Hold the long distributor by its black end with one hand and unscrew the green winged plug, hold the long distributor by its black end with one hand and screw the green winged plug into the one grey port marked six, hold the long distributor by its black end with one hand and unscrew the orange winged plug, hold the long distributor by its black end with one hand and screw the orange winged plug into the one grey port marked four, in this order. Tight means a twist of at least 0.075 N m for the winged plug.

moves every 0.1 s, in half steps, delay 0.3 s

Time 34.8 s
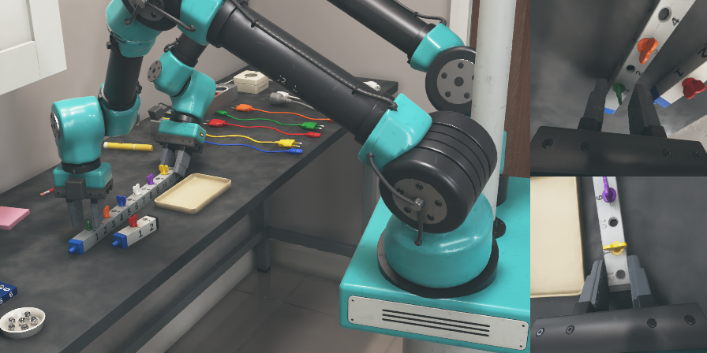C523 R447674657475578443408500540025 L415669587500600500597500476028

L500500500500606500500
L500500500500606500500
L500500500500606500500
L500500500499606498500
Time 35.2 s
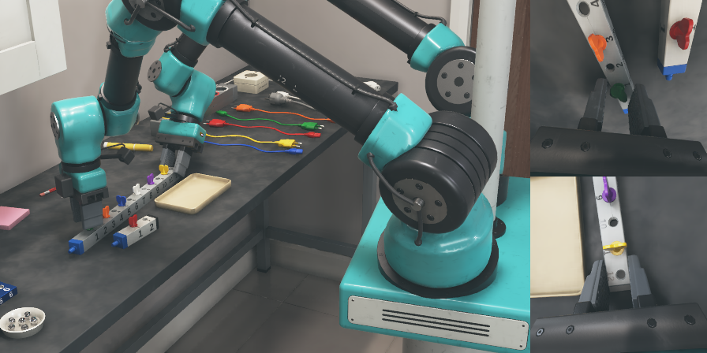C523 R447674657475578443408500540025 L415668587500600500551500414028

L500500500499606498500
L500500500500606500500
L500500500500584500500
L500500500500544500500
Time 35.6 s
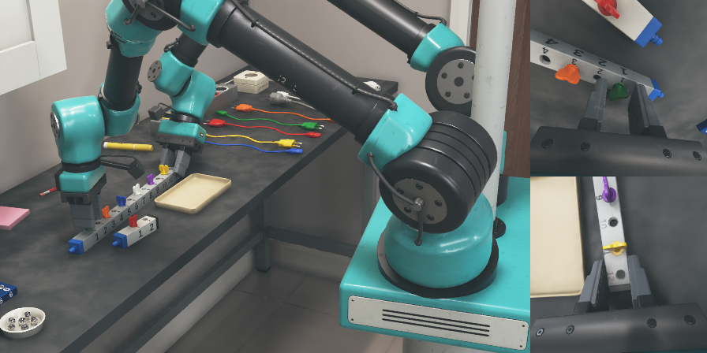C523 R447674657475578443408500540025 L415668587500600500474500403028

hold
hold
L500500500500498500479
L498500501500498500472
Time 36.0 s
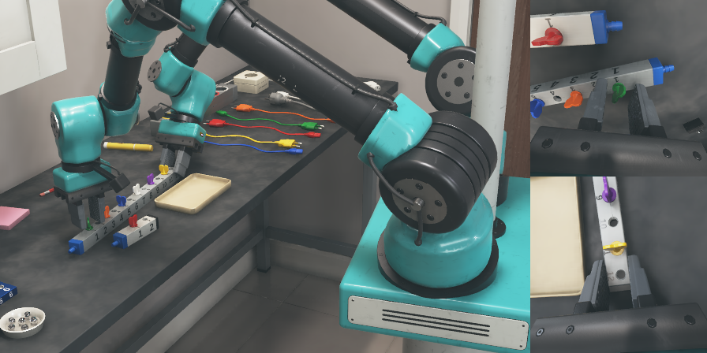C523 R447674657475578443408500540025 L415668587500600500425500434028

hold
hold
hold
hold
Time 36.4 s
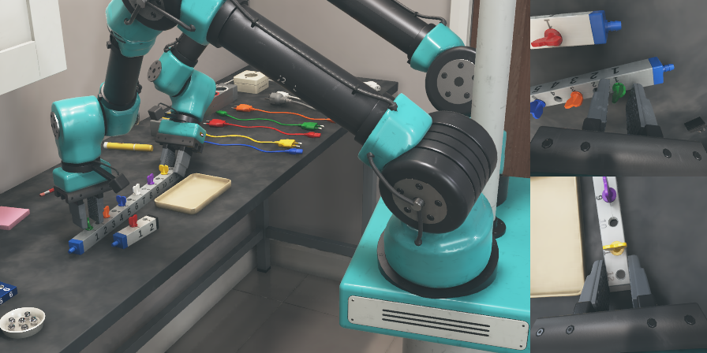C523 R447674657475578443408500540025 L415668587500600500425500434019

hold
L500500500500494500500
L500500500500458500500
L500500500500418500500
